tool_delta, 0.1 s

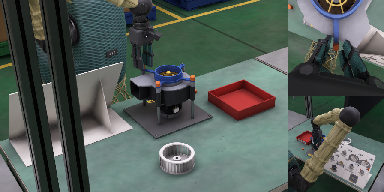R -38 786 1677, 0 100 0, -78 0 -63, 32. Base. Camera 987, -2 49 87, 100 4 0

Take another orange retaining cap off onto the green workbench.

R499500504500500500500 B500500500
